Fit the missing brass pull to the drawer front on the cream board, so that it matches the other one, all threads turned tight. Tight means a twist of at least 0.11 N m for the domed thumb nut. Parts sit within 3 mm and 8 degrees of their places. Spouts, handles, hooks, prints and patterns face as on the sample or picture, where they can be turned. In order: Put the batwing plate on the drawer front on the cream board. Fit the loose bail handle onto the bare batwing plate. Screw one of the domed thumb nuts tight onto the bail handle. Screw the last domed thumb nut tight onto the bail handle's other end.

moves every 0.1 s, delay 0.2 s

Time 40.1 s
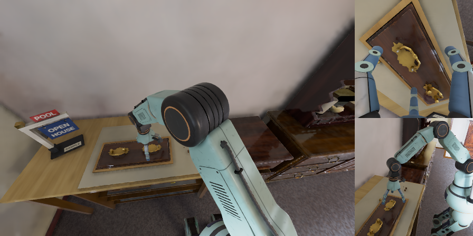C547 R460656341500600501418500443142t500419647i570540647m430541647e510542291

R501500502500497500500t500508501i493496500m507496500
R502500509500490500500t500514500i490495500m510494500
R504501519500482500500i491495500m510494500
R507501531499473500500t500508499i491495499m509494499
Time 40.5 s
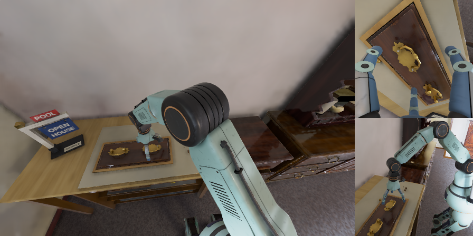C547 R460656342500600501422500438132t500426647i564537647m436537647e510542292

R510502541499468500500t500505500i491495500m509494500
R512504550500466500500t500504500i491495500m510494500
R512508553500466500500t500505500i490494500m511494500
R510516544500466501500t500507500i491495500m510494500
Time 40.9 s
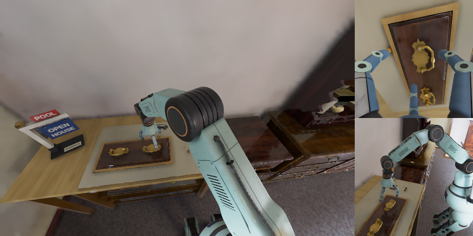C547 R465657360500600499457499410108t500436647i553531647m448530647e511551300

R507522531501468501500t500508500i490494500m510494500
R504521517501473500500t500509500i490494500m510494500
R501516506501480500500t500509500i490494500m511494500
R500508501501490501500t500508500i490494500m511494500
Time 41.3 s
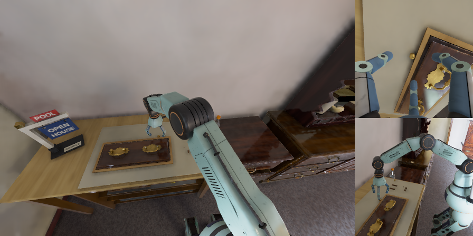C547 R468665374500600499503499400083t500445647i541524647m460523647e510565309

Rt500509500i489494500m511494500
Rt500512500i489494500m511494500
R500500500t500512500i489494500m511494500
Rt500512500i489493500m511494500
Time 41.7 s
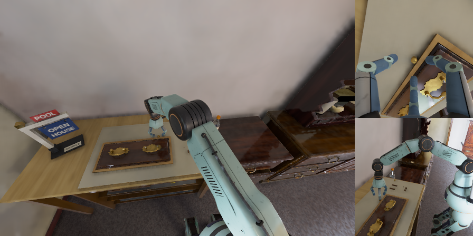C547 R468667374499600500512500401055t500457647i529517647m473515647e510565309

Rt500512500i495497500m505497500
Rt500512500i494497500m504497500
Rt500512500
Rt500504498i491495497m508495497
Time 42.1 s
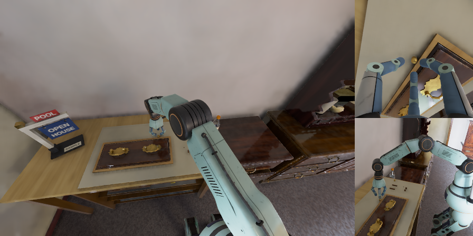C547 R468667374499600500511500401033t500471647i520511647m482511647e510565309

Rt500502500i498499500m501500500
R500506499t500505498i494496497m506497497
R500514498t500511496i489493494m511494494
R499516499t500499500i501501500m498501500
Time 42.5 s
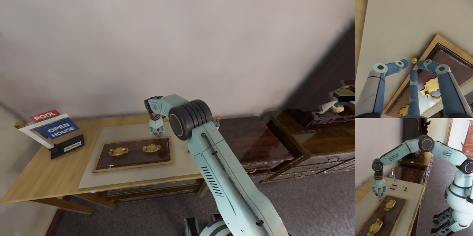C547 R468668374499600500511500401020t500478646i514508646m486508646e510565309

R499514500t500498502i506504503m494504503
R500509500
Rm496502502
hold
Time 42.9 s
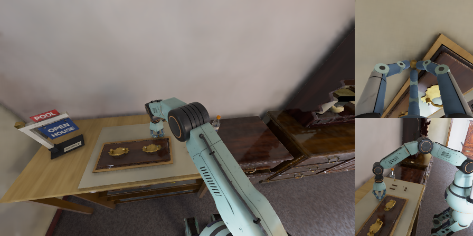C547 R468674374500600500511500401017t500481646i513508646m486508646e510568310

Rt500504500i497497500m504498500
hold
Rt500504500i496497500m504498500
Rt500504500i496498500m504497500
Rt500504500i496498500m504497500
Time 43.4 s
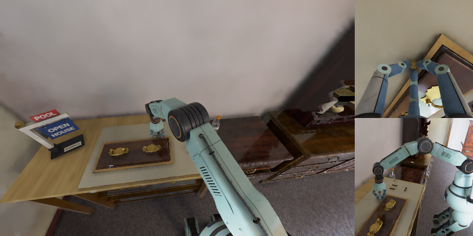C547 R468674374499600500511500401013t500485646i512507646m488507646e510569310

Rt500502500i500501500m500499500
Rt500502498i496498497m504498497
Rt500504498i494497496m506497496
Ri494496497
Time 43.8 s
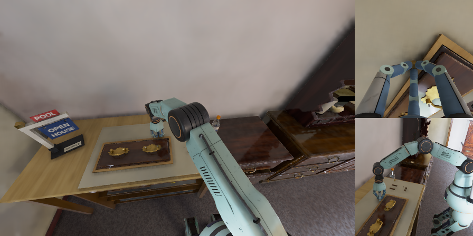C547 R468674374499600500511500401009t500487647i511506647m489506647e510569310

hold
Rm505497498
hold
Rt500504498
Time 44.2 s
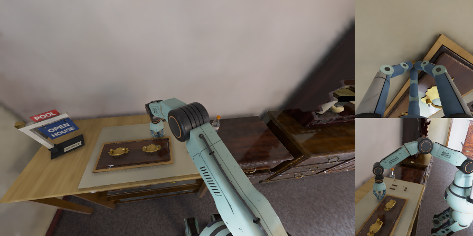C547 R468674374499600500511500401006t500488646i509505646m491505646e510569310

hold
R500501502
R500501503
R499501505
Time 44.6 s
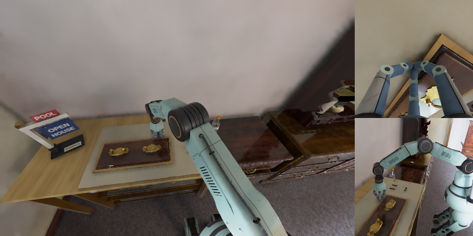C547 R468674374499600500511500401005t500489646i509505646m491505646e510569310

R499501506
R499501506
R500501505
hold
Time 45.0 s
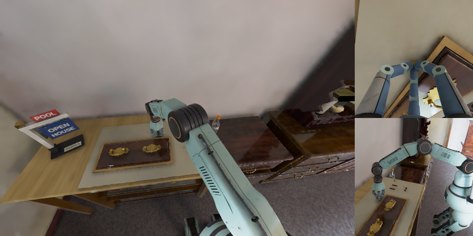C547 R468674376500600500511500401005t500489646i509505646m491505646e509571311

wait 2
Rt500502499i497499499m502498499
Rt500501500i499500500m501500500
Rt500498500i502501500m498501500
Rt500496500i503502500m497502500
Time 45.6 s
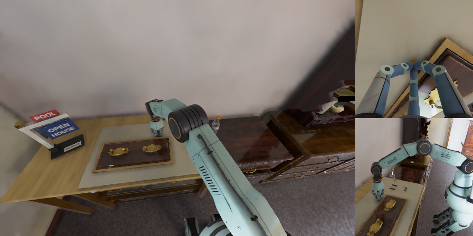C547 R468674377499600500511500401006t500489646i509505646m491505646e509572311

Rt500493500i507504500m494504500
Rt500492500i508505500m493504500
Rt500496500i505503500
Rt500499501
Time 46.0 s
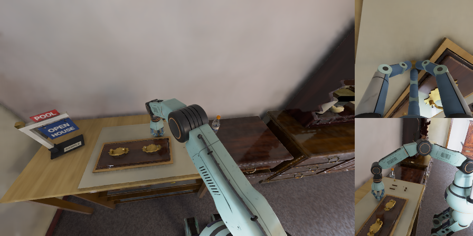C547 R468674377499600500511500401013t500485646i512507646m488507646e509572311

Ri500500501m499500501
R500501500
R500502501
R501503501
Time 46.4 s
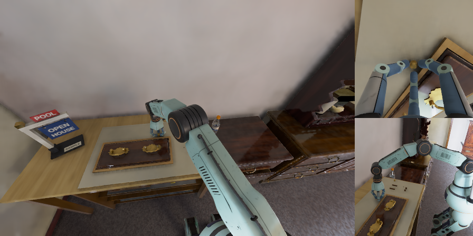C547 R468675377499600500511500401023t500481647i517510647m483510647e509572311

R501504500
R500504500
R499503500
hold
